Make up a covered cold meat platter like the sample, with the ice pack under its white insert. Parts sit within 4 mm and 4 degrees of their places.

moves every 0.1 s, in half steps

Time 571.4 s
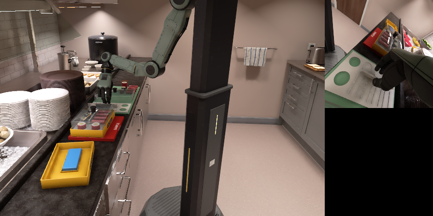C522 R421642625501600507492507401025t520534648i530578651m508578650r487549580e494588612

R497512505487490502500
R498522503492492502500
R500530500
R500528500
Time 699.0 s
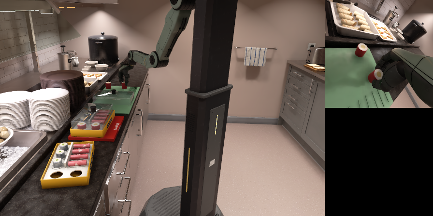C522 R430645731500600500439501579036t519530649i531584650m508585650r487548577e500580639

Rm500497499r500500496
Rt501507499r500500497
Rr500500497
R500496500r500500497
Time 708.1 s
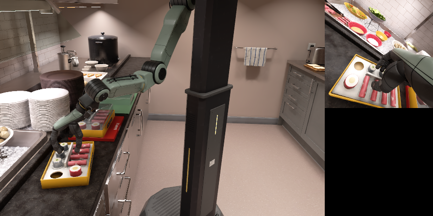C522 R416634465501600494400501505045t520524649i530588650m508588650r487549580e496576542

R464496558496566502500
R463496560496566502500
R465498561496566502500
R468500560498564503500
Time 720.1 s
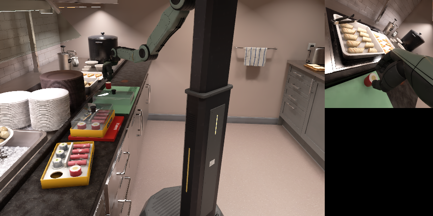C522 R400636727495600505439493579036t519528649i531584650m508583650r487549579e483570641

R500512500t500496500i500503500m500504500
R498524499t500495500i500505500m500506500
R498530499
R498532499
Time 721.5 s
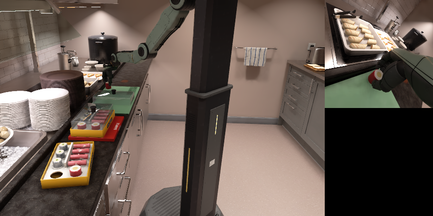C522 R399645727495600505439493579038t519528649i531585650m509585650r487549579e482568643

Ri500496500
Ri500496500
Rt500502500i499500500m500499500
Rt501507499i499500500m500497499r500500499
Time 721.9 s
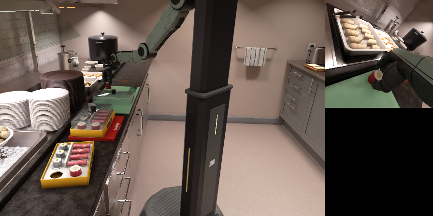C522 R399645727495600505439493579038t519526649i531582650m508585650r487549579e482568643

Rt501506499r500500497
Ri500498499r500500496
hold
Rt500505499r500501497
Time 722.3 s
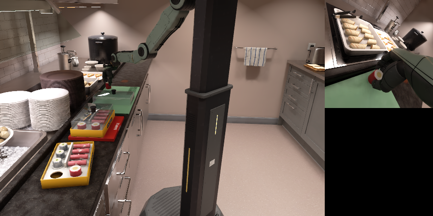C522 R399645727495600505439493579036t520528649i531582649m509584650r487549576e482568643

Ri500498500r500501497
hold
R500496500m499497499r500500498
R500480500
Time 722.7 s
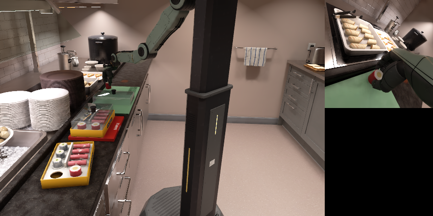C522 R399645727495600505439493579036t520528649i531583650m508584650r487550573e482568643

R500462496
R502454478501496498500r500501499
R502452454501492498500t499506499
R502460428498490499500i500497499m500496499r500501498
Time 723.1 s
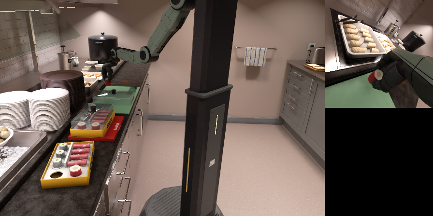C522 R400635722496600506437493577036t519528649i531582650m508584650r487550571e485574637

R501468411498488499500
R503474399500484500500
R503478384500482500500
R503482373498480499500
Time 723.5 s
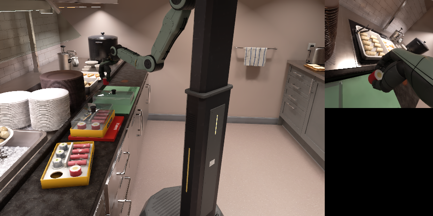C522 R400629700495600506429492570036t519528649i531582649m508584650r487551570e493584624

R502482367498480499500
R502482367498480499500
R502482367497478498500
R502482367497478498500
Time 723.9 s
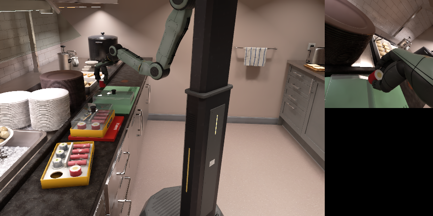C522 R401625671495600505419493558036t519528649i531582649m508584650r487551570e502591610

R500484366498478499500
R502484367498478499500
R502484367498478499500
R502486367497478498500
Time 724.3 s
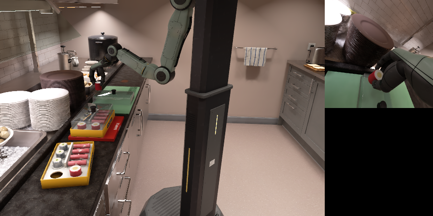C522 R402621642494600505410493544036t519528649i531582649m508584650r487551570e510594600

R502486367496478500500
R502486367497478501500
R502488367498476499500
R503490366498476499500
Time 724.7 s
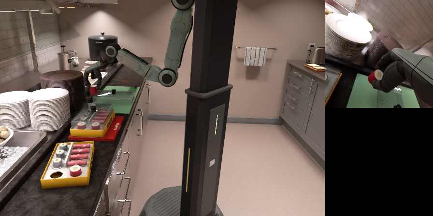C522 R402617613494600504404493528036t519528649i531582649m508584650r487551570e515595594

R503492366497478501500
R503492366497478501500
R504492367496476500500
R504494367497476498500
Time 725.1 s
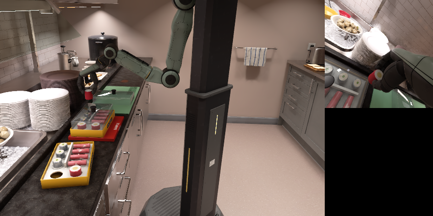C522 R403616583493600502401493512036t519528649i531582649m508584650r487551570e516595591

R503496366498476499500
R503498366497476501500
R503500366497478501500
R504500364497478501500
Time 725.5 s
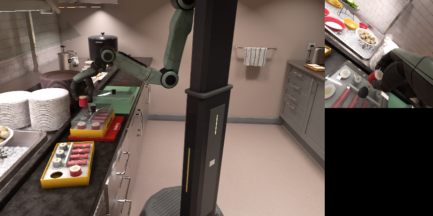C522 R404615554493600501400494494036t519528649i531582649m508584650r487551570e512595586

R505502365497478501500
R506506368498478499500
R507508366498478499500
R505508365497478501500
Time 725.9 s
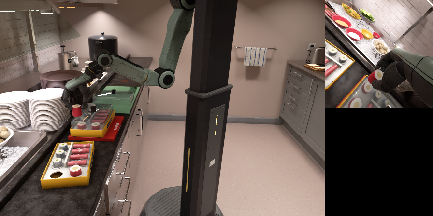C522 R406616525494600500403494478036t519528649i531582649m508584650r487551570e506592577

R505510365497478501500
R507512366497478501500t501507499i499498500r499500499
R510514365497478501500
R509514367497478501500
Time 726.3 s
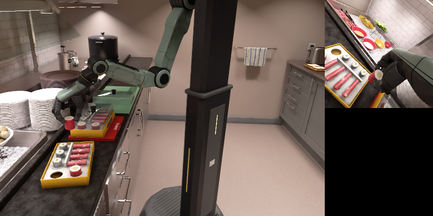C522 R408619495494600498407494463036t519528649i531582650m508584650r486551569e500588566

R509514367497478501500
R509514367497480501500
R510516365497480501500
R509518374497480501500
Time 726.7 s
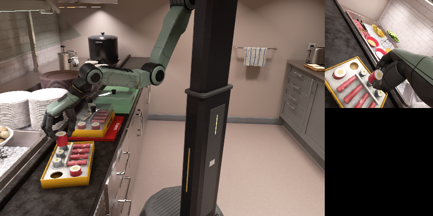C522 R410623466494600497414494449036t519528649i530582650m508584650r486551569e493580551

R508524388497482501500
R507530408497486501500
R505538438497490501500
R503546464497494501500
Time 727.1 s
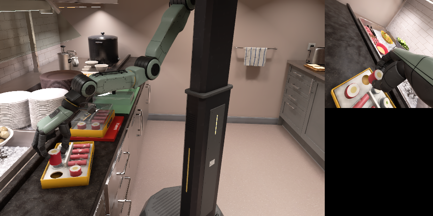C522 R411629446495600497420494440036t519528649i530582650m508584650r486551569e488570538

R502546485
R500536496
R500518500
hold
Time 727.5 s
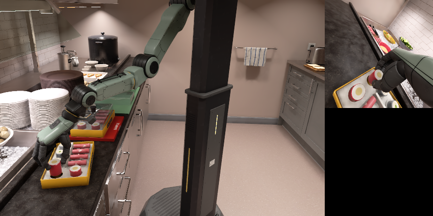C522 R411637444495600496421493439036t519528649i530582650m508584650r486551569e487568536

hold
hold
hold
Rt499506499m501497500
hold
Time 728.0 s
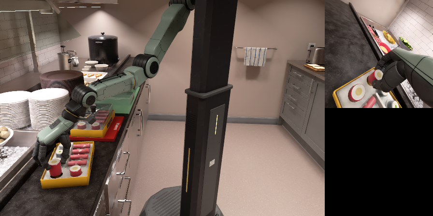C522 R411637444495600496421493439036t519528649i530582650m508584650r486551569e487568536

R502500501
hold
hold
R499512502
R499526502
